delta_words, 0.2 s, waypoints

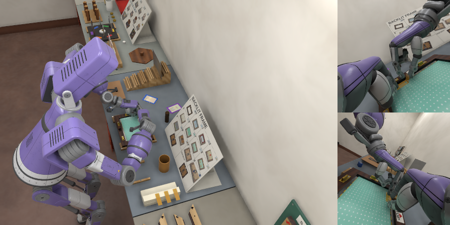R -104 1349 1186, -11 91 39, -11 -40 91, 2, tips 15 34 125, 16 57 125, 7 44 65, -10 42 58. L -118 1362 1226, 45 88 -13, -89 44 -14, 0, tips 21 -44 80, 18 -47 124, 6 -43 74, -10 -41 66. Base. Camera 1388, 3 73 68, 100 -4 0

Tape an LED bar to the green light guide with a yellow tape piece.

R right 0 open 6t500496499i499504500m500499507r500499505 L left 1 down 3 cw 1 tipleft 1t500500500i499498501m500500500r500500500 B500500500
